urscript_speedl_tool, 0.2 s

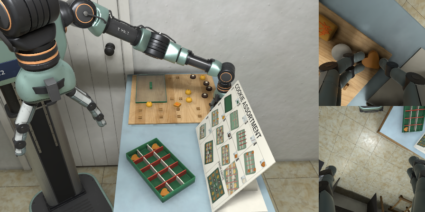R -182 362 375, 0 100 0, 83 0 56, 126, tips 0 -75 146, 12 74 147, -12 74 147. L 278 866 1004, 0 100 0, 56 0 -83, 25, tips 0 22 146, 12 -21 147, -12 -21 147. Base. Camera 1741, 0 63 78, 100 0 0

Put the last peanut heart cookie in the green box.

speedl(in_tool([0.000, 0.000, 0.000, 0.00, 0.00, 0.00]), a=5) # right
rq_move(0) # right
set_thumb([0.000, 0.000, 0.000]) # right
set_index([0.000, 0.000, 0.000]) # right
set_middle([0.000, 0.000, 0.000]) # right
speedl(in_tool([0.000, 0.000, 0.000, 0.00, 0.00, 0.00]), a=5) # left
rq_move(236) # left
set_thumb([0.000, -0.006, 0.000]) # left
set_index([0.000, 0.007, -0.004]) # left
set_middle([0.000, 0.011, -0.004]) # left
set_base([0.000, 0.000, 0.00])
